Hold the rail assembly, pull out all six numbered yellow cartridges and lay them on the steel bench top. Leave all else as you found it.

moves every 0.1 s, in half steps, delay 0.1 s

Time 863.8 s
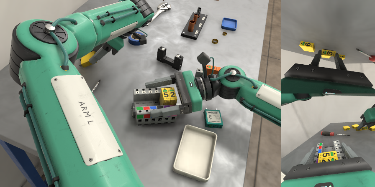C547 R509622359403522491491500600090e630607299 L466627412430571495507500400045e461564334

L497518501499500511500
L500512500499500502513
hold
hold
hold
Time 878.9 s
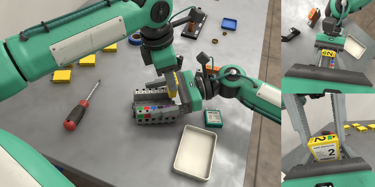C547 R510622359403524491491500600090e631606300 L523604361531595503509500400044e430567308

L460492545497500535500
L455500560498500538500e541470538
L448506568498500538500
L449508570498500538500
R501496498 L447514569498500538500
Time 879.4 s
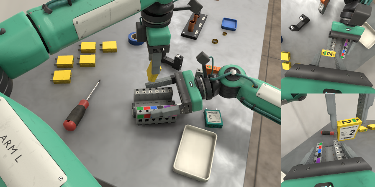C547 R510622359403524491491500600090e631606300 L512603375501600500508500400044e439560317

L446518571500500538500
L448522572500502538500
L449528570498502538500e556492539
L446536571498500538500e559496538
L447540569501500537500e561506539
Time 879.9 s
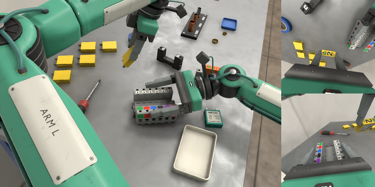C547 R510622359403525491491500600090e631606300 L497609395467594497507499400044e453557327

L454546562500502538500e564518541
L460550554500502538500e567522540
L470554540498502538500e565526535
R502496496500500500520 L479554527499502536500e564534534
L489546512500502530500e552530525
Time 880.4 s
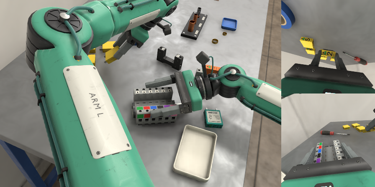C547 R510622359403525491491500600090e631606300 L486622411437577495507499400044e469561337

R502498496 L495536502499502522500
L498522499
L499512497501500503513
L499504497
hold
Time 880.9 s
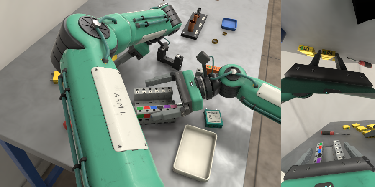C547 R510622359403525491491500600110e631606300 L484631413425566495507500400057e476566341

hold
hold
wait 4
L502494496
hold
hold
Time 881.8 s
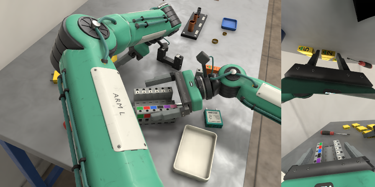C547 R510622359403525491491500600110e631606300 L484631413425566495507500400058e476566341

hold
R502492496 L504484497
R504482497 L506470497500500496500
R511470497 L514456487502500483500
R522460498 L519450474503500472500
R539448498 L523456453502500467500
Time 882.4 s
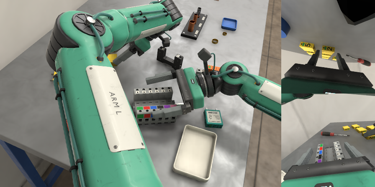C547 R511619359403525491491500600110e632604300 L486626412429570496507500400058e473563339

R556442500 L529466436501500464500
R568440504e550468499 L533474425502498462500
R571440503e552468496 L535480417502498462500
R561448501e543472496 L536482415502498462500
R549458501 L537480413502498462500
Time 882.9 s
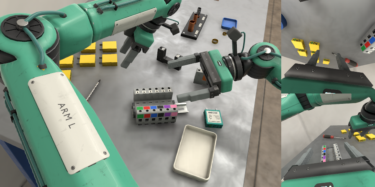C547 R526604361403525492491500600110e646596300 L493617395456590498507501400058e453560329

R534470500 L537480413502498462500e438510451
R520482497 L536482415500500462540e442514451
R510492498 L536482415500500462540e445520450
L534482418502498462537e449524450
L530484430502498462500e452526450
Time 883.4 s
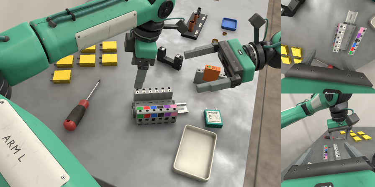C547 R534597361403525491491500600110e652592299 L503612372490599500507501400094e436563314

L525486443500500462500e458522451
L519490460500500470500e467518460
L513494475501500478500e480516474
Le490510488
L502498496
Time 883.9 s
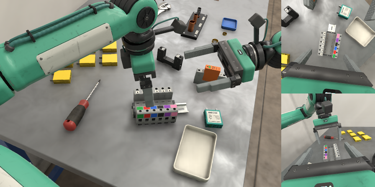C547 R534597361403525491491500600110e652592299 L509609359519598502508501400109e425569302

hold
hold
L502512496
L504532497
L504554497500498500500
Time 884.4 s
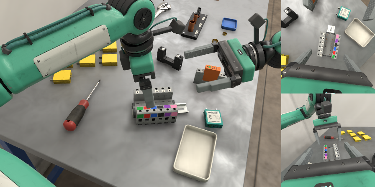C547 R534597361403525491491500600110e652592299 L509611359521598502508500400109e425570302

L505566498
L505556498
R502496496 L504534497
L502514496
hold
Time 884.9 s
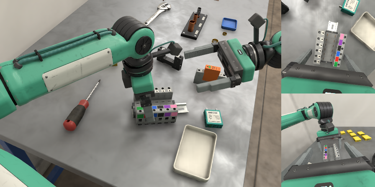C547 R534597361403525491491500600110e652592299 L510625359521598502509500400109e425573302

hold
hold
L501498498500500500460
L501498498500500500460
L501498498500500500460
L501496498500500500490
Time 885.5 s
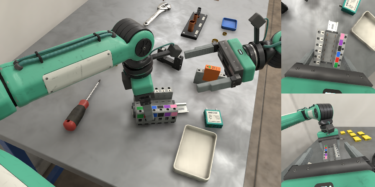C547 R534597361403525491491500600110e652592299 L510626359521598502508500400089e425573302

L501494498500498500490
L502490496500494500490
L500488491501486498500
L497484485501476498500
L493486478500468500500
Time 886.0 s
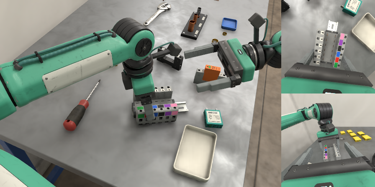C547 R534597361403525491491500600110e652592299 L510625359521598503514500401090e424573301

L493488471500466500500
L490492468501464498500
L488494467501464498500
L490494468501466498500
L490494468500464500500
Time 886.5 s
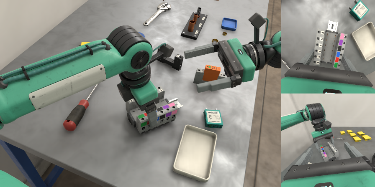C547 R534597361403525491491500600110e652592299 L507624352519598510546500411090e420575294

L491496466498464499500
L491496466498466499500
L490496468500464500500
L490494468501464498500
L490494468501464498500
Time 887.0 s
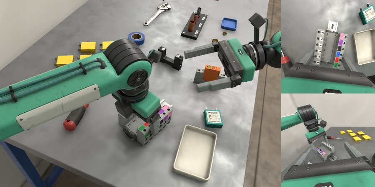C547 R534597361403525491491500600110e652592299 L504624343514598515573500432090e417578287

L492496468500466500500
L494496469500466500500
L496496473500464500500
L498498478500464500500
L499502484500468500500
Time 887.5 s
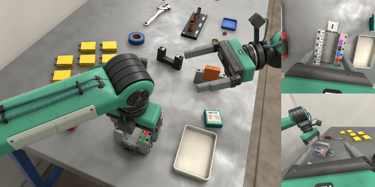C547 R534597361403525491491500600110e652592299 L502624336508598519592500461090e415579283

L501504489500474500500
L503502495503484499500
L502502496502494501520
L502500496
L502498496500500500500
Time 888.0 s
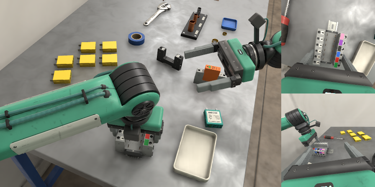C547 R534597361403525491491500600110e652592299 L501626334504598520598500481090e415579284

hold
hold
L501498498
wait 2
L501492498
L501482498
L500462496
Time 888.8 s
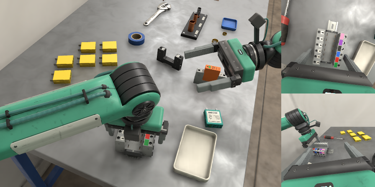C547 R534597361403525491491500600110e652592299 L502625334504598520598500481110e415579284

L501442494
L500420491
L499404488
L499408488
L500422491
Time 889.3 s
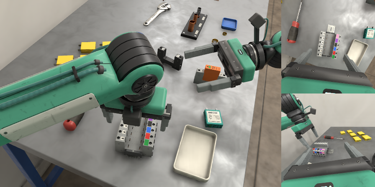C547 R534597361403525491491500600110e652592299 L501608332504598520598500481110e416577286

L501444494
L500466496
L500482496
hold
hold
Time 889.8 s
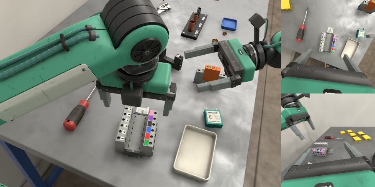C547 R534597361403525491491500600110e652592299 L501595331504598520598500481110e418574289

hold
hold
hold
hold
hold
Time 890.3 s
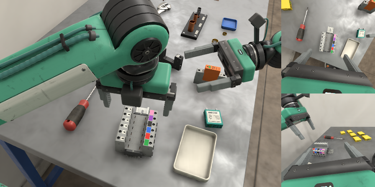C547 R534597361403525491491500600110e652592299 L501595331504598520598500481110e418574289

hold
hold
hold
hold
hold
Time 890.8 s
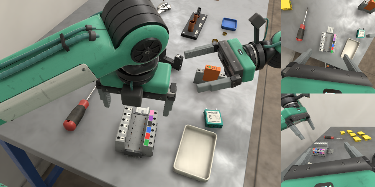C547 R534597361403525491491500600110e652592299 L501595331504598520598500481110e418574289

done
